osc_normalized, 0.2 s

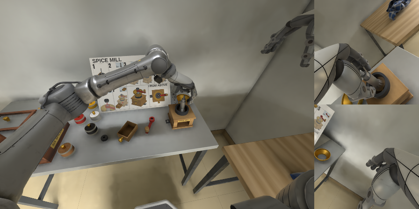R 442 -497 353, 0 0 -100, 100 0 0, 104, tips 9 -10 133, 25 112 135, 7 113 135, -11 113 131. L 514 -209 139, -2 -7 -100, 20 98 -7, 39, tips 14 -23 134, 25 -79 135, 6 -78 135, -11 -43 71. Base. Camera 136 -18 491, 72 -13 -68, -18 -98 0

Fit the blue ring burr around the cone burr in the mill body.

[0.000, 0.000, 0.000, 0.000, 0.000, 0.000, -1.00, 0.000, 0.000, 0.000, 0.000, 0.000, 0.000, 0.000, 0.000, 0.000, 0.000, 0.000, 0.000, 0.002, 0.005, 0.137, 0.000, 0.000, 0.000, -0.11, -0.009, 0.041, 0.000, 0.000, -0.043, 0.000, 0.000, -0.045, 0.000, 0.000, 0.000, 0.000, 0.000, 0.000, 0.000]
